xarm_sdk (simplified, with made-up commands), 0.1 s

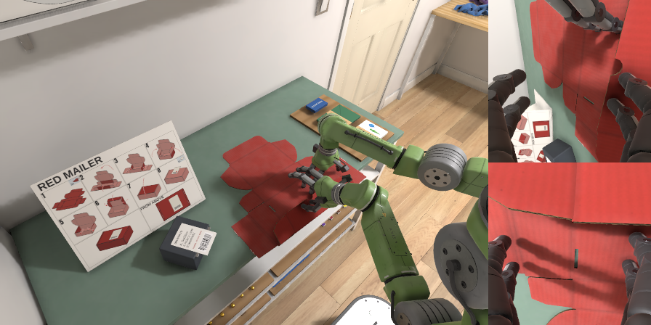R 542 -112 821, 2 -9 -100, 0 100 -9, 126, tips 18 -75 147, 18 75 146, -18 75 147, -18 -73 147. L 514 36 899, 80 1 -61, -61 -1 -80, 106, tips 18 64 147, 18 -58 148, -18 -58 148, -18 57 148. Base. Camera 149 587 1703, 52 -44 -73, -64 -76 0
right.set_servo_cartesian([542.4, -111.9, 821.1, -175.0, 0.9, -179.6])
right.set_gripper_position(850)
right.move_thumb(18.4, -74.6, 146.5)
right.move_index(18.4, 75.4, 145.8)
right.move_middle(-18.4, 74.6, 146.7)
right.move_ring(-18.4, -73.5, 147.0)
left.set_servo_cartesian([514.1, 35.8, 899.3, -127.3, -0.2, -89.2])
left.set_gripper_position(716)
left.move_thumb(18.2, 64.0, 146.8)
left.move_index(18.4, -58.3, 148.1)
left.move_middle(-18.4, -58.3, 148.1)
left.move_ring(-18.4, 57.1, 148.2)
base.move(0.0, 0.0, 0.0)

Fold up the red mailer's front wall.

right.set_servo_cartesian([538.6, -114.4, 810.1, -172.4, 0.0, -179.3])
right.set_gripper_position(802)
right.move_thumb(18.4, -74.5, 146.6)
right.move_index(18.4, 67.3, 148.7)
right.move_middle(-18.4, 69.3, 148.9)
right.move_ring(-18.4, -73.9, 146.9)
left.set_servo_cartesian([517.6, 37.1, 894.4, -126.5, 0.0, -88.9])
left.set_gripper_position(783)
left.move_thumb(18.2, 66.6, 146.3)
left.move_index(18.4, -66.2, 146.3)
left.move_middle(-18.4, -66.2, 146.3)
left.move_ring(-18.4, 68.1, 146.2)
base.move(0.0, 0.1, 0.0)
